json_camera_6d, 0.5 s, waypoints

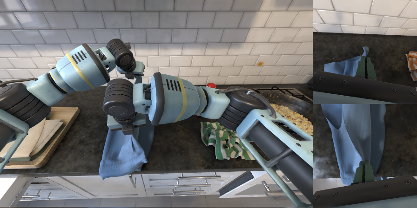R -96 103 444, -5 56 83, 98 -12 14, 3. L -98 -144 601, 14 15 98, 98 14 -16, 3. Base. Head 0 42. Camera 1412, 0 -74 -67
{"right": {"position": [-0.096, 0.103, 0.444], "rotation": [-0.180, -0.820, 0.543, 0.982, -0.122, 0.142], "gripper": 0.003}, "left": {"position": [-0.098, -0.144, 0.601], "rotation": [0.161, -0.979, 0.126, 0.977, 0.141, -0.157], "gripper": 0.003}, "base": [0.000, 0.000, 0.000], "head": [0.001, 0.732]}

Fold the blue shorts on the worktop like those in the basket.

{"right": {"position": [-0.097, 0.103, 0.444], "rotation": [-0.180, -0.820, 0.543, 0.982, -0.122, 0.141], "gripper": 0.003}, "left": {"position": [-0.099, -0.144, 0.601], "rotation": [0.160, -0.979, 0.125, 0.978, 0.139, -0.157], "gripper": 0.000}, "base": [0.000, 0.037, 0.000], "head": [0.001, 0.731]}
